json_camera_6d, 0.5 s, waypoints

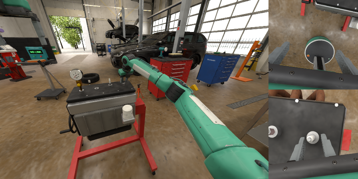R -90 -73 764, -25 63 74, 81 -27 52, 37. L -400 -171 321, 0 88 47, 95 -15 28, 110. Camera 336, 0 -88 -47
{"right": {"position": [-0.090, -0.073, 0.764], "rotation": [-0.525, -0.728, 0.440, 0.812, -0.274, 0.516], "gripper": 0.037}, "left": {"position": [-0.400, -0.171, 0.321], "rotation": [-0.318, -0.444, 0.837, 0.948, -0.149, 0.281], "gripper": 0.110}}

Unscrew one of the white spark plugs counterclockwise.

{"right": {"position": [-0.098, -0.072, 0.765], "rotation": [0.337, -0.776, 0.534, 0.927, 0.175, -0.331], "gripper": 0.037}, "left": {"position": [-0.401, -0.171, 0.321], "rotation": [-0.317, -0.444, 0.838, 0.948, -0.147, 0.281], "gripper": 0.110}}
